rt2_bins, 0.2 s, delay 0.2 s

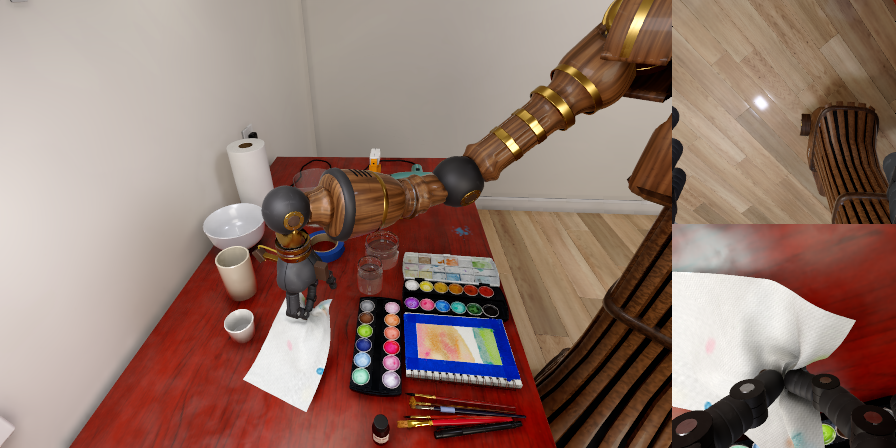R 628 -443 827, -1 2 -100, -85 -52 0, 0, tips 0 -9 145, 23 79 145, 0 8 147, -23 79 145. L 435 370 1134, 0 0 -100, 0 -100 0, 126, tips 0 76 145, 23 -74 147, 0 -74 147, -23 -74 147. Camera 806 -41 1338, -45 -68 -58, -81 58 -6

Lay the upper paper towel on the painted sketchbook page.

0 128 128 142 128 128 128 255 128 128 128 128 128 128 128 128 128 128 128 128 128 128 141 128 128 128 0 128 128 128 128 128 128 128 128 128 128 128 128
